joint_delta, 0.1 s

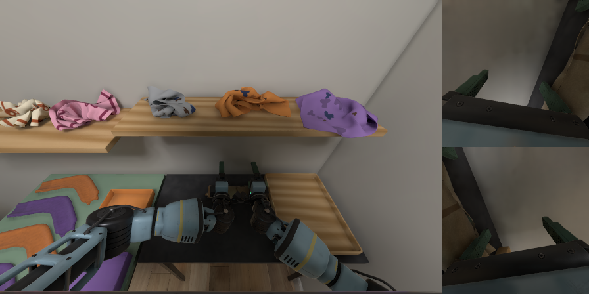R joints 37 23 -50 96 -51 -48 -7, 578 -141 81, 99 0 -15, 15 -1 99, 109. L joints 70 9 -97 81 -33 -78 15, 578 -2 82, 99 0 -14, -14 1 -99, 109. Torso joints 458. Base. Head 0 42. Camera 165 0 621, 74 0 -67, 0 -100 0

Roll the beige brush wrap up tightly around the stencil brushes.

R507496502488500506503501 L503497502487503510501501 B500500500
